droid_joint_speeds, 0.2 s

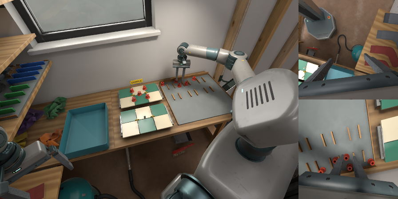R joints 90 57 -88 79 -90 92 -108, 657 -485 114, 0 0 -100, 76 65 0, 36. L joints -5 119 15 113 120 -87 27, 435 478 315, 0 0 -100, 0 100 0, 128. Torso joints 618. Base. Camera 88 289 817, 56 -43 -70, -65 -75 -6

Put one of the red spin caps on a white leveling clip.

[-0.17, -0.04, 0.00, -0.29, 0.00, -0.17, -0.45, 0.72, 0.01, 0.00, 0.00, 0.00, 0.00, 0.00, 0.00, 0.00, 0.000, 0.000, 0.000, 0.00]
